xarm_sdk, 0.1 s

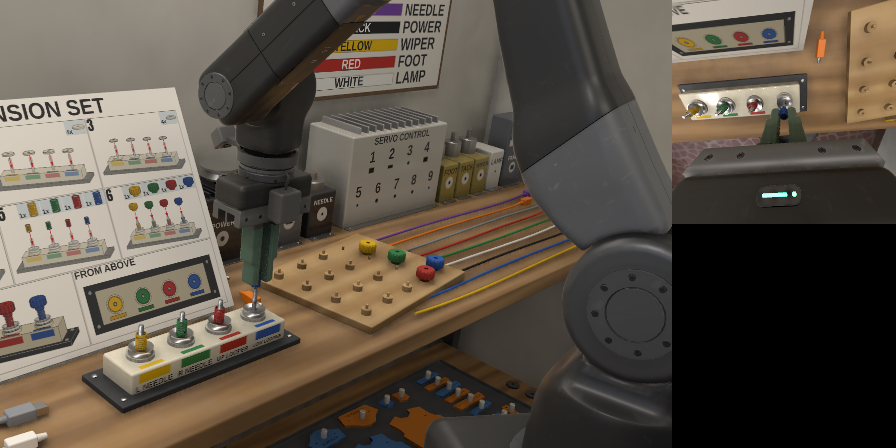R 425 252 94, 0 0 -100, 54 -84 0, 11. Base. Camera -448 431 492, 90 -28 -34, -25 -96 11
arm.set_servo_cartesian([425.1, 252.3, 94.4, -179.9, 0.1, 32.4])
arm.set_gripper_position(87)
base.move(0.0, 0.0, 0.0)

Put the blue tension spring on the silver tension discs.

arm.set_servo_cartesian([423.7, 252.4, 92.7, -179.9, 0.1, 32.4])
arm.set_gripper_position(45)
base.move(0.1, -0.1, 0.0)
